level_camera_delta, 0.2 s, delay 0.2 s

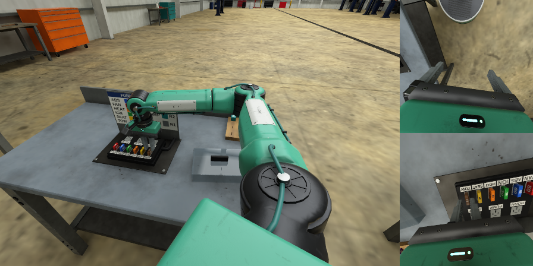R -210 498 556, 0 100 0, -98 0 20, 18. L -438 204 10, 0 100 0, -53 0 -85, 110. Base. Head -58 37. Camera 576, 0 61 79, 100 0 0

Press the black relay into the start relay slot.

R589473498500500500500 L501500500 B500500500
